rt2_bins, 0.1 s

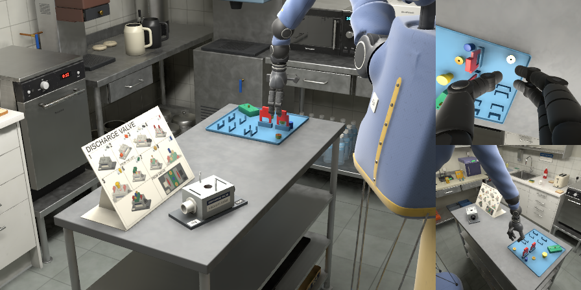R 244 -863 134, 1 -5 -100, 41 91 -4, 21, tips 0 -23 177, 15 21 178, -15 21 178. Base. Camera 775 1456 1025, -11 -91 -40, -99 13 -2

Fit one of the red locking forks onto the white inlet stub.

0 119 112 129 129 129 116 219 128 128 128 128 128 128 128 128 128 128 128 128
